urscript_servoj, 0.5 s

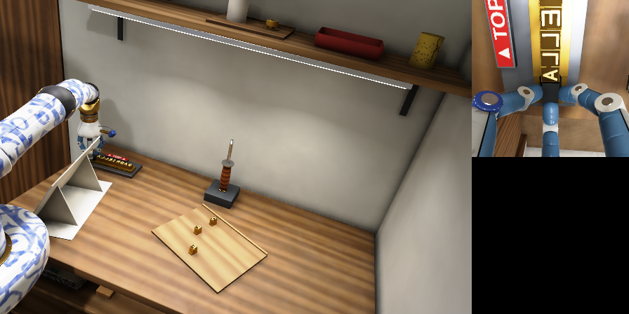R joints -22 77 33 41 -35 68 -127, 599 353 38, 1 0 -100, -99 13 -1, 13, tips 0 -18 146, 14 10 146, -8 5 143. Torso joints 554. Base. Camera -107 -688 801, 75 43 -50, 57 -80 17
servoj([-0.3919, 1.3428, 0.5745, 0.7168, -0.6093, 1.1891, -2.2239])
rq_move(231)
set_thumb([0.000, -0.018, 0.146])
set_index([0.014, 0.010, 0.146])
set_middle([-0.008, 0.005, 0.143])
set_torso([0.554])
set_base([0.000, 0.000, 0.0000])

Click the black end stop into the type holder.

servoj([-0.3816, 1.2708, 0.5849, 0.7407, -0.5931, 1.2384, -2.2221])
rq_move(197)
set_thumb([0.000, -0.025, 0.145])
set_index([0.021, 0.014, 0.145])
set_middle([-0.020, 0.012, 0.145])
set_base([0.000, 0.000, -0.0001])
